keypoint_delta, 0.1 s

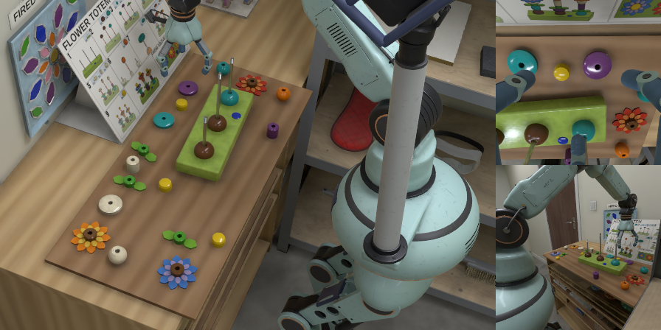R -68 1240 1451, 3 100 0, 79 -2 62, 100, tips 0 -58 147, 50 29 147, -50 29 146. Base. Camera 1378, 6 74 67, 100 -8 0

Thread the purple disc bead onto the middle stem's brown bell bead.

R499546518488498499499502500i500500500m500500500 B500500500
